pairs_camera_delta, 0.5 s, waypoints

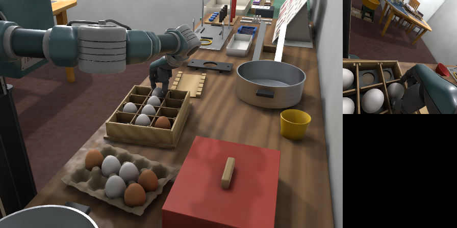R -41 -74 1133, -4 87 49, -55 -43 72, 20, tips 15 23 124, 15 72 125, 6 45 63, -10 43 56, -22 42 51. Base. Camera 566, 0 -86 -50

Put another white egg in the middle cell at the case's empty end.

position x=-1 y=+5 z=+2 rotation rx=+0.0 ry=+0.1 rz=-0.1 grip=-15 thumb thumb_x=+1 thumb_y=+12 thumb_z=-2 index index_x=+1 index_y=-10 index_z=-2 middle middle_x=+0 middle_y=+0 middle_z=+0 ring ring_x=+0 ring_y=+0 ring_z=+0 little little_x=+0 little_y=+0 little_z=+0 | base forward=+0 left=+0 turn_left=+0.0
